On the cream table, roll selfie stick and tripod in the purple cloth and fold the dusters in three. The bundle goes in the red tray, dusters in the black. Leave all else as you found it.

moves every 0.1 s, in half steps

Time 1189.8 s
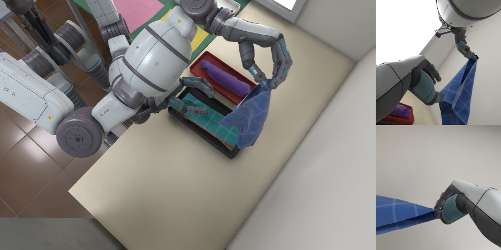C570 R544636329524538411594468512000t520553651i529567654m506567653e425668308 L510694341593505463467554423035t521470653i530414655m506414654e416731446

L507480495499494496500t500501500i500499500e530496487
L514466491496490495500e550492478
L517460488494490496500m500499500e562488472
L519452487494488494500e572486468
L519454487495488493500e568484465
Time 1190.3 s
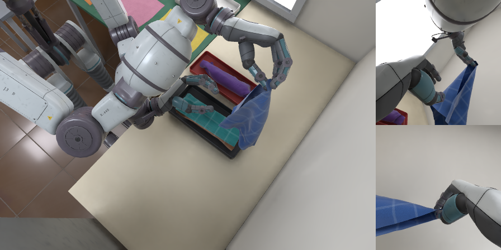C570 R544636329524538411594469512000t520553651i529567654m506567653e425668308 L514684339596499471476552418037t521470653i530414655m506413654e429729440

L519454487495488493500e549486459
L519452487493488492500e531486455
L518454490494488494500e520488455
L514458491495490493500
L514462493496492495500
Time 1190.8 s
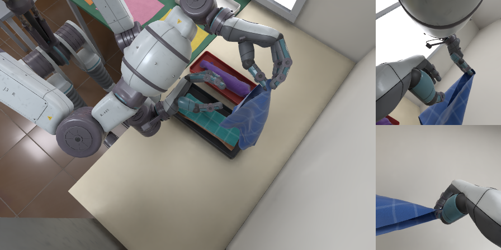C570 R544636329524538411594468512000t520553651i529567654m506567653e425668308 L518674337598493480486550414037t521471653i530414655m506413654e437726430

L515466495496494495500
L515464495496494495500
L515466495498494494500
L515464495496494495500
L513468495497494497500
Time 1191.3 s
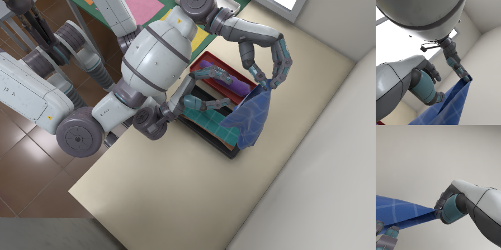C570 R544636329524538411594468512000t520553651i529567654m506567653e425668308 L522664336598487487494547412037t521471653i530414655m506413654e441723423

L511472496497496497500
L508480497
L504490501499498498500
hold
hold
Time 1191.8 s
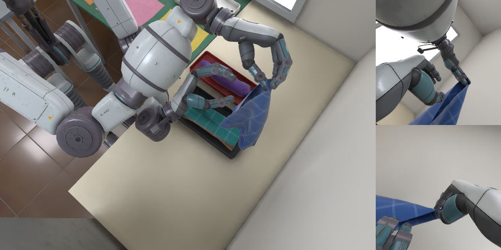C570 R544636329524538411594469512000t520553651i529567654m506567653e425668308 L524660336598486489497546411037t521471653i530414655m506413654e443722420

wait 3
L504500499
L508500497
L511498496
L513498495
L515498495
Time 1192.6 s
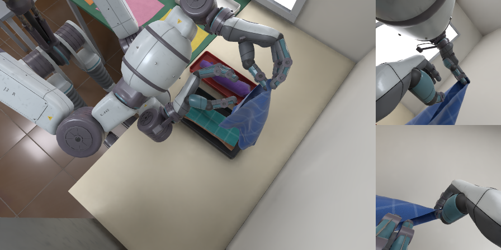C570 R544636329524538411594468512000t520553651i529567654m506567653e425668308 L526660335598486489497546411037t521471653i530414655m506413654e444721419

L515500495
L515500495
L515500495
L515498495
L513498495500498500500
